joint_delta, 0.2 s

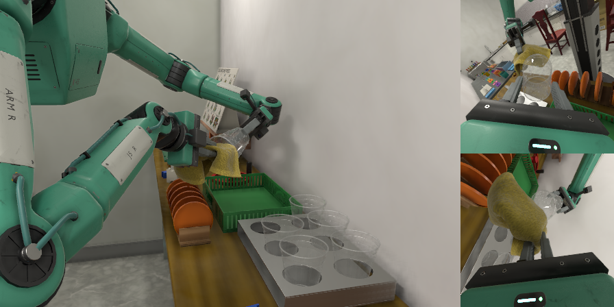R joints 13 37 -63 136 -4 -45 112, 391 13 262, 60 70 -38, 8 42 90, 12. L joints 53 49 -74 83 142 -89 32, 482 198 252, -58 -77 -25, -50 59 -64, 59. Torso joints 818. Base. Camera 347 -817 452, 11 97 -23, 99 -11 0

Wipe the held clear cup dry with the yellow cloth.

R464494516480449621525495 L470480513472567477488498 B500500500
